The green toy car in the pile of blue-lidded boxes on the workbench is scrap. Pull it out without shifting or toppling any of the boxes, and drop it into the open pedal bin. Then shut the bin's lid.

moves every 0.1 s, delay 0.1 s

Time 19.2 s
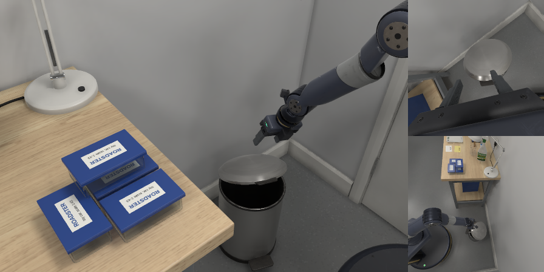C541 R546714483470590531592518535071e598594430

R501475496497500498534
R501486499
hold
hold
R500499500
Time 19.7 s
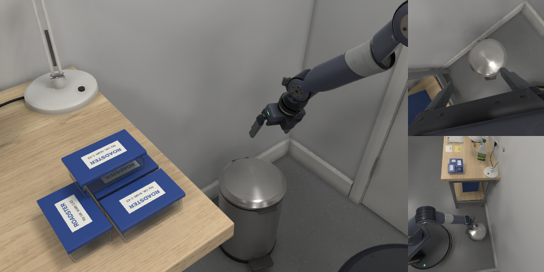C541 R547705481472592528592517535110e602587425

hold
hold
hold
hold
hold
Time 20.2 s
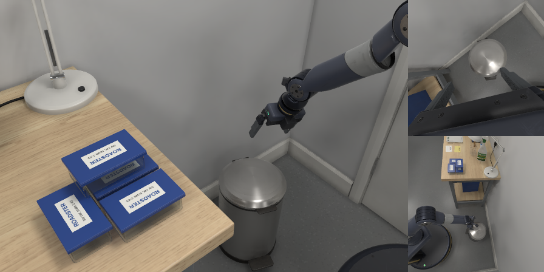C541 R546705481472592528592517535110e602587425

hold
hold
hold
hold
hold
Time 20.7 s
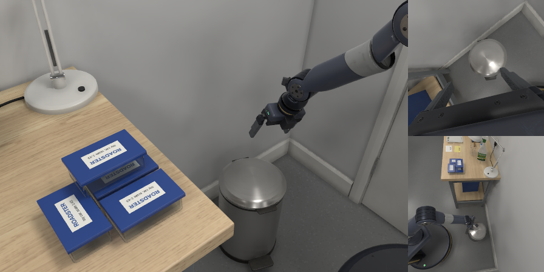C541 R546705481472592528592517535110e602587425

done
